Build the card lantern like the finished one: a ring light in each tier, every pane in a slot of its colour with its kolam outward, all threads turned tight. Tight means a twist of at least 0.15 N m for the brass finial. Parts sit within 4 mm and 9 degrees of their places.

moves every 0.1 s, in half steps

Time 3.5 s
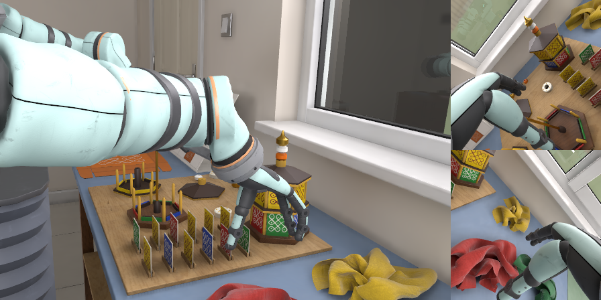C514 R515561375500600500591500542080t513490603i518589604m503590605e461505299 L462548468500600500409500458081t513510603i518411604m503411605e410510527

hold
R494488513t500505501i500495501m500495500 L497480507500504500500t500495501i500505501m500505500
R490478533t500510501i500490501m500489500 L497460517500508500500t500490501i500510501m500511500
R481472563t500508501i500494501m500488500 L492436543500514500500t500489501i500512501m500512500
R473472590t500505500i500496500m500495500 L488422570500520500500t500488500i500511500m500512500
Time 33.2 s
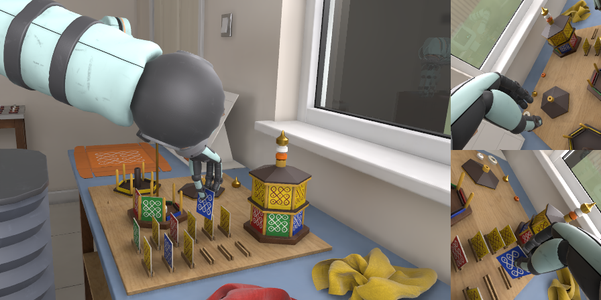C514 R492568439501600500560499580000t513535604i518545605m503544606e489512347 L452536520500600500400500500023t513479605i518443606m504443605e358498542

R480430568500418500500
R479450574500414500500
R474472574501414502500
R465488571503414501500
R455502563503412501500
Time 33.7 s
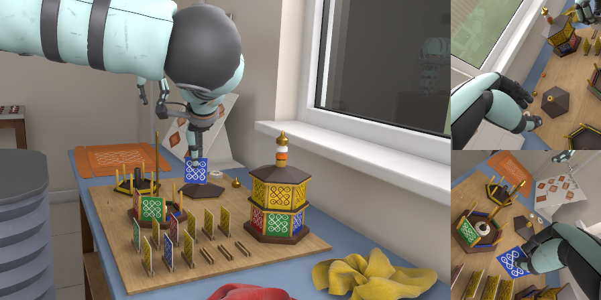C514 R485560459501600500483500599000t513535604i518545605m503543606e493500363 L452536521500600500400500500023t513479605i518443606m504443605e358498542

R447516554503412501500
R441524546503414501500
R448528534501424502500
R462528525501436502500
R477526513502456499500
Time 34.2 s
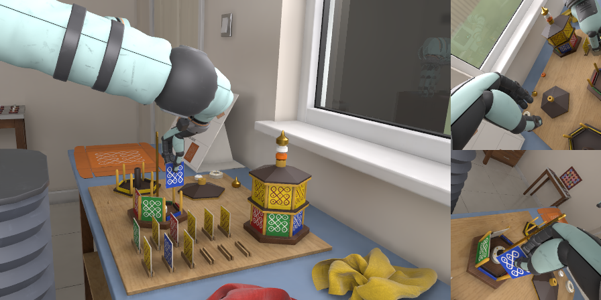C514 R473568470498600501423498564000t513535604i518545605m503543606e486511384 L452536521500600500400500500023t513479605i518443606m504443605e358498542

R489520502502476499500
R498510497
R499502496500498500500
R501498497
hold
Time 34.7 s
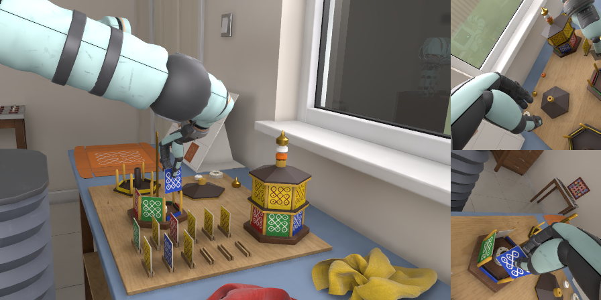C514 R472570470498600501419498559000t513535604i518545605m503543606e484513388 L452536520500600500400500500023t513479605i518443606m504443605e358498542

hold
R498498497502494499500
R497498495504488499500
R498500494504486499500
R499500496504488499500t499511496
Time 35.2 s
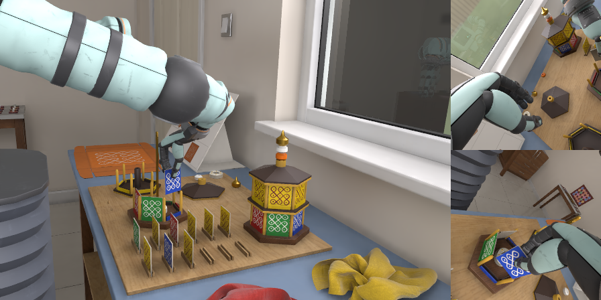C514 R472571470499600503414497552000t513535604i518545605m503543606e483514388 L452536521500600500400500500023t513479605i518443606m504443605e358498542

R498500497503488501500
R498502497503488501500
R499518496503492501500
R499536496
R498546497
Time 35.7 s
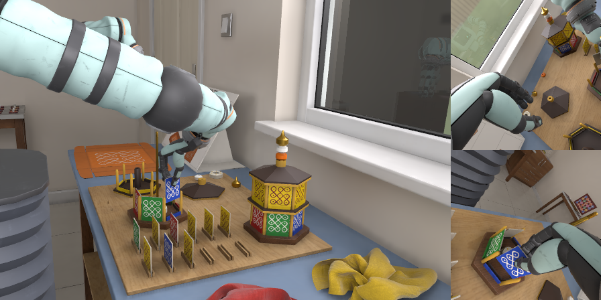C514 R472577470497600505411495546000t513535604i518545605m503544606e481518390 L452536521500600500400500500023t513479605i518443606m504443605e358498542

R499546498
R499536498
R499524496
R498516497
R501514497
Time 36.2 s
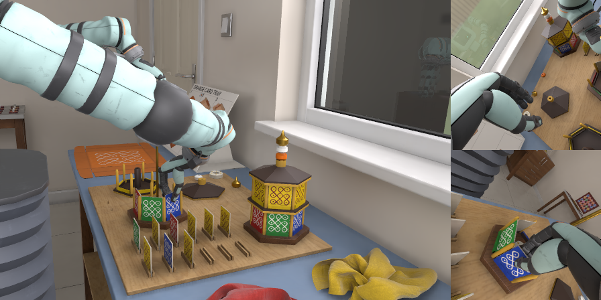C514 R472586470497600505411495546000t513535604i518545605m503544606e477523392 L452536521500600500400500500023t513479605i518443606m504443605e358498542

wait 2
R498498497
hold
Rt500508498i500496499m500496498
R499496498t500503499i500499499m500499499
Rt500499500i500501500m500501500
R499496498i500501500m500501500
Rt500498500i500502500m500502500
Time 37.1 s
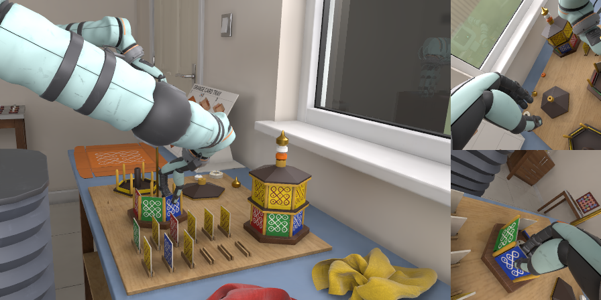C514 R472586470498600505411496546000t513533605i518547605m503545606e477523392 L452536521500600500400500500023t513479605i518443606m504443605e358498542

R498494497t500498500i500502500m500503500
R498490497t500494500i500506500m500507500
R501474497t500489499i500511500m500512499
R501458494i500508500m500509499 L498496494
R507454481500510500500t500494500 L502490482500498500500
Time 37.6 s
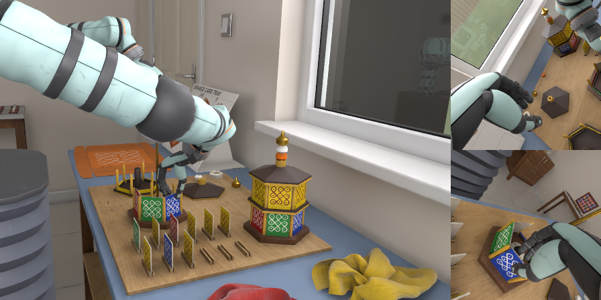C514 R472581470498600505411496546019t513524604i518556605m503555605e479521391 L452536520500600500400500500023t513479605i518443606m504443605e358498542

R514456462500524500500e539476439 L508486461500494500500
R528450434500536500500 L518486426501490502500
R540444407498546501500 L527490396501486502500
R547440393498550501500 L533496378500484500500
R547442390498552501500 L533500368500484500500
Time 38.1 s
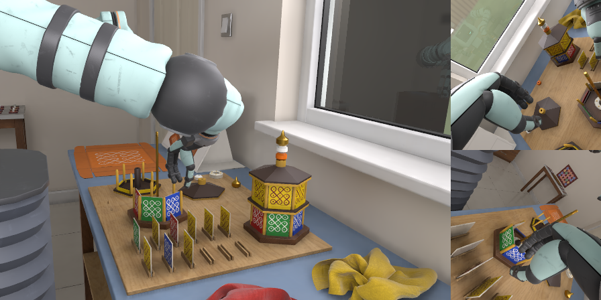C514 R481568451501600505433497574023t513521605i518557605m503557605e490512362 L458534499500600500401500490023t513479605i518443606m504443605e376502542

R547442390498554501500 L533506368500484500500e639532464
R547444390498556501500 L531514372499482498500e640530444
R547446393498560504500 L529526373499482498500e633526432
R549448396498564504500 L528540379500484500500e619528419
R552444401498564501500 L525556385498486501500e598538412
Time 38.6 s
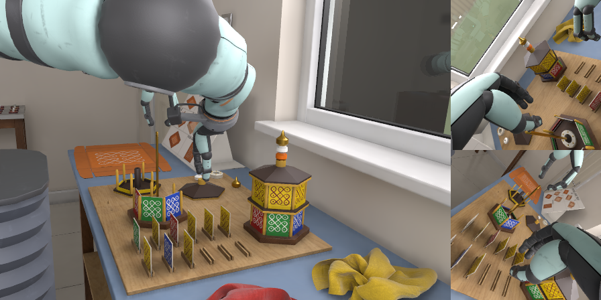C514 R494553421501600503483497598023t513521605i518557605m503557605e486495327 L466541464499600501403500475023t513479605i518443606m504443605e413510525

R555440404498562501500 L524568391497486499500e576548407
R554440407497562502500 L525572395499488498500e560552401
R555440412497562502500 L523574396499488498500
R553448420499562503500 L521578398497488499500
R544460433499558503500 L521582405497490499500
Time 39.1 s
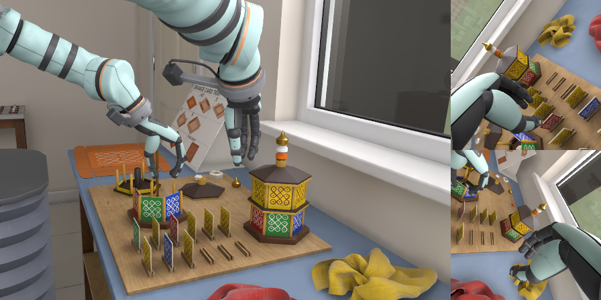C514 R509538395501600501542498591023t513521605i518557605m503557605e472478308 L473562434499600501407500463023t513479605i518443606m504443605e429522497

R528480455498548501500 L516586425497492499500
R515498478498534501500 L509588448497494499500
R506502494498518501500 L505572475497496499500
L500550493e496514486
L498526501
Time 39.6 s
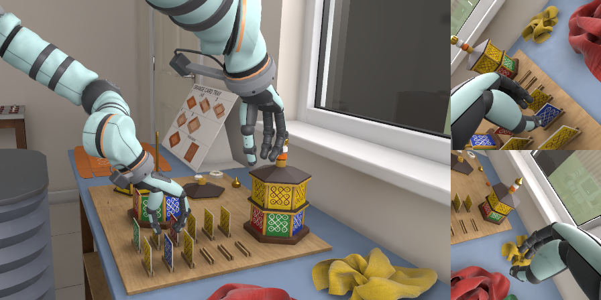C514 R514536388500600500564500576023t513521605i518557605m503557605e469476305 L476582421499600501409500459023t513479605i518443606m504443605e429531482

hold
R496496501
hold
hold
hold
R497498502 L497498502
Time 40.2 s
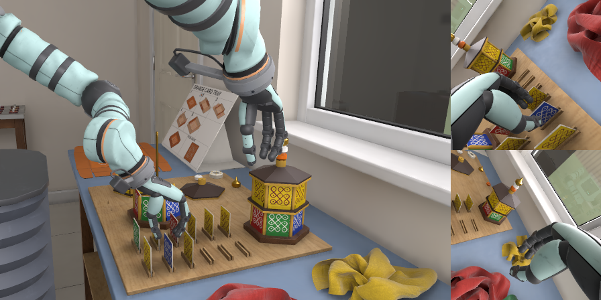C514 R514536388500600500564500577023t513521605i518557605m503557605e469476305 L476584421499600500409499459023t513479605i518443606m504443605e429531482

R496498505 L496498505
hold
R497496502
hold
hold
L498510501t500495500i500505500m500505500
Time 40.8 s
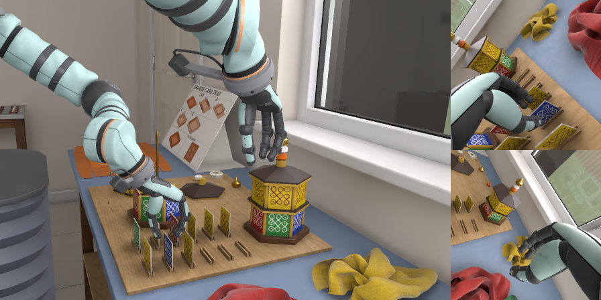C514 R514536389500600500564500577023t513521605i518557605m503557605e469476306 L476584422499600500409499459023t513479605i518443606m504443605e429531482

L501522502501500497500t500494500i500506500
L500524500t500494500i500506500m500506500
L498522501t500494500i500506500m500506500
L498512501t500495500i500506500m500506500
Lt500495500i500506500m500506500
